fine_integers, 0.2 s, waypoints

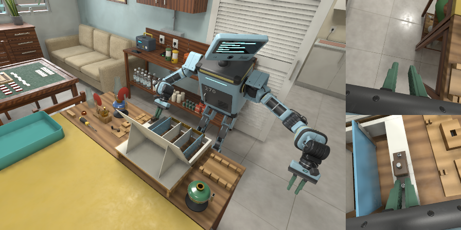R 514 -238 102, 53 1 -85, 3 -100 0, 8. L 577 662 191, 46 1 -89, 0 -100 -1, 22. Base. Camera 1344 508 942, -65 -47 -59, -63 78 7
51399,-23772,10179,-30120,-460,-8671,810,57737,66237,19111,-30479,-52,-7345,2184,0,0,0

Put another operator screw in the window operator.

51255,-23907,10160,-30113,-465,-8661,8,57729,66235,19123,-30483,-40,-7348,2184,-2,-16,-1
